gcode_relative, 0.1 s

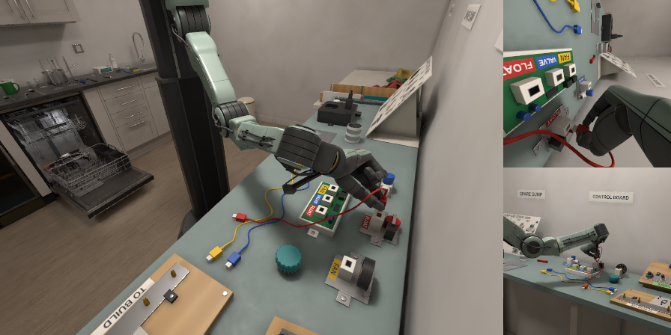R 822 115 87, 69 37 -62, -50 86 -4, 6, tips 22 38 148, 21 72 150, 8 54 76, -14 51 67. Base. Camera 1008 -336 459, -72 42 -56, 54 84 -6

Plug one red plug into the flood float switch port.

G91 G1 X0.1 Y0.0 Z-2.1 A0.0 B0.0 C0.0 S0.0
